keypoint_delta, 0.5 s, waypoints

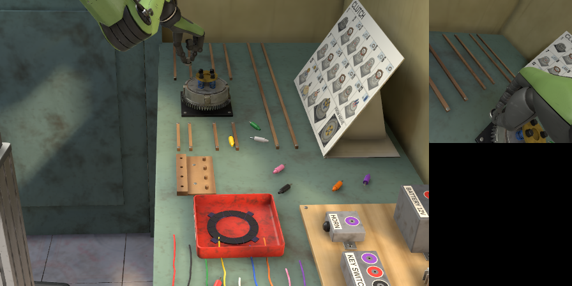R -52 708 1598, 2 100 1, 88 -2 47, 1, tips 15 35 124, 16 58 126, 6 44 67, -10 42 59. Base. Camera 814, 2 53 85, 100 -3 0

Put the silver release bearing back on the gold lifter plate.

R537465438512499502507498481t501507498i501492498m500500499r500500500 B500500500
